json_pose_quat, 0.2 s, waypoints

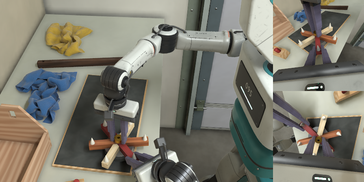R 535 -29 76, -1 -1 -100, 91 -41 0, 28. L 493 43 55, 41 -71 -58, -87 -50 0, 21. Base. Camera 540 700 940, -7 -74 -67, -100 9 0
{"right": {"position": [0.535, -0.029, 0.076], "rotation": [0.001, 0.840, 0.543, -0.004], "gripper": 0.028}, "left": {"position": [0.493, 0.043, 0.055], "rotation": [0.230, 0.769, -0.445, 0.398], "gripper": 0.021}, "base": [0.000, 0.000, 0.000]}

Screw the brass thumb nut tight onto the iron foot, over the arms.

{"right": {"rotation": [0.002, 0.883, 0.468, -0.002], "gripper": 0.019}, "left": {"position": [0.493, 0.043, 0.054], "rotation": [0.229, 0.770, -0.445, 0.396], "gripper": 0.000}}
